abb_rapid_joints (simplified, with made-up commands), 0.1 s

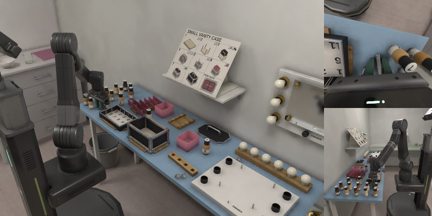R joints -45 27 103 7 39 25, 400 273 16, 9 19 -98, -26 95 16, 23. Torso joints 245. Base. Camera -386 -1127 908, 60 63 -50, 73 -69 0
MoveAbsJ [-45.0,26.8,103.1,6.7,38.9,25.3], v10, fine, tool0;
g_MoveTo 22.9;
Set_torso [245.4];
Set_base [0.0,0.0,0.0];

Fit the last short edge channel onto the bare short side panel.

MoveAbsJ [-45.4,26.6,103.5,6.0,38.4,26.1], v30, fine, tool0;
g_MoveTo 0.0;
